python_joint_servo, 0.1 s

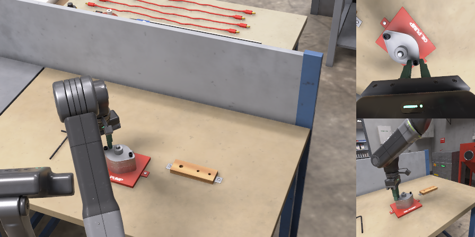R joints -38 46 74 0 59 166, 542 295 85, 0 0 -100, -78 62 0, 21. Torso joints 481. Base. Camera -619 -512 1443, 67 31 -67, 38 -92 -5
arm.servo_j([-0.663, 0.805, 1.297, 0.003, 1.038, 2.901])
arm.gripper.move(0.021)
torso.move(0.481)
base.move(0.000, 0.000, 0.000)

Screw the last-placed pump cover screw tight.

arm.servo_j([-0.663, 0.806, 1.296, 0.004, 1.040, 2.847])
arm.gripper.move(0.027)
